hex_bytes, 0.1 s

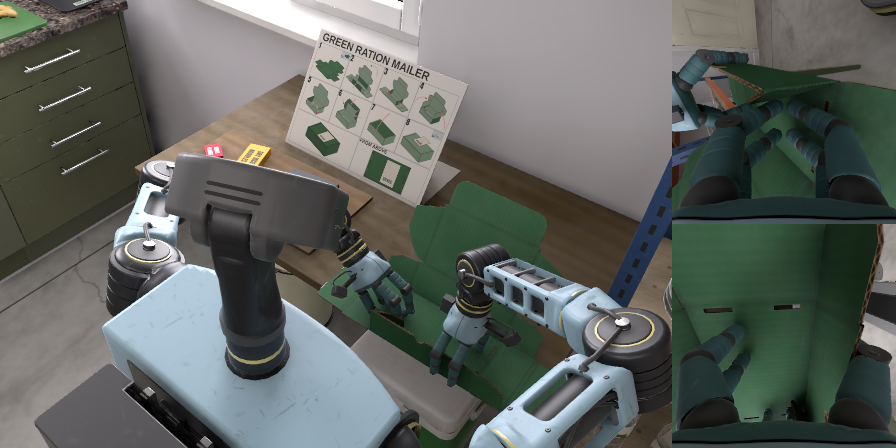R 230 934 666, -5 100 -6, -63 -8 -77, 83, tips 18 -50 131, 19 49 131, -19 48 131, -19 -48 131. L 133 928 759, 61 62 -49, -49 79 38, 2, tips 19 10 131, 19 -9 131, -19 -10 131, -19 10 131. Base. Camera 1815, 1 68 74, 100 -1 0

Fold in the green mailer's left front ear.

8008008008008008004488008008008008008008008008008008008008098087FB800800800F66800800800800800800800800800800800800800800800
